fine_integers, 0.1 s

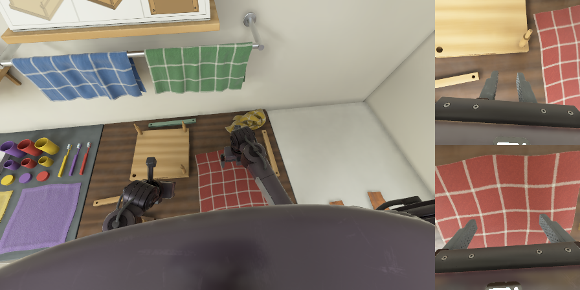R 421 -135 843, 0 0 -100, 0 -100 0, 110. L 346 154 905, 41 -9 -91, -22 -98 0, 32. Base. Head -8 60. Camera 119 -8 1557, 49 -7 -87, -14 -99 0
42136,-13512,84321,31413,-1,-32,11000,34577,15449,90463,30054,-3307,6699,3170,0,0,0,-1384,10488

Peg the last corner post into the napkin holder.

42138,-13520,84318,31411,0,-42,11000,32322,17541,90510,30073,-3301,6686,3170,7,2,-3,-1384,10486
